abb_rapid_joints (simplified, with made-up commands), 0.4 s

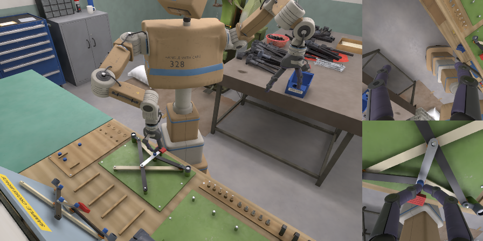R joints 78 32 -105 105 -72 -16 -72, 330 -233 78, 0 0 -100, -59 -80 0, 0, tips 0 -9 145, 0 8 146. L joints 142 14 -146 70 -75 59 -142, 448 309 444, 0 0 -100, 0 -100 0, 126, tips 0 75 146, 0 -74 147. Torso joints 606. Base. Camera 1147 -311 900, -76 20 -61, 24 97 3
T_ROB_R: MoveAbsJ [78.1,32.5,-104.8,105.4,-72.1,-15.9,-71.7], v10, fine, tool0;
T_ROB_R: g_MoveTo 0.0;
T_ROB_R: Set_thumb [0.0,-8.9,145.5];
T_ROB_R: Set_index [0.0,7.6,145.5];
T_ROB_L: MoveAbsJ [141.6,13.9,-146.1,70.2,-75.2,58.6,-141.8], v10, fine, tool0;
T_ROB_L: g_MoveTo 126.1;
T_ROB_L: Set_thumb [0.0,74.5,146.0];
T_ROB_L: Set_index [0.0,-74.0,146.6];
Set_torso [606.1];
Set_base [0.0,0.0,0.0];

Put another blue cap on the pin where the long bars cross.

T_ROB_R: MoveAbsJ [77.0,48.6,-106.2,115.9,-69.7,-19.3,-78.5], v300, fine, tool0;
T_ROB_R: g_MoveTo 29.5;
T_ROB_R: Set_thumb [0.0,-23.3,146.4];
T_ROB_R: Set_index [0.0,22.8,146.8];
T_ROB_L: MoveAbsJ [141.8,14.2,-145.9,70.6,-75.3,58.3,-141.6], v10, fine, tool0;
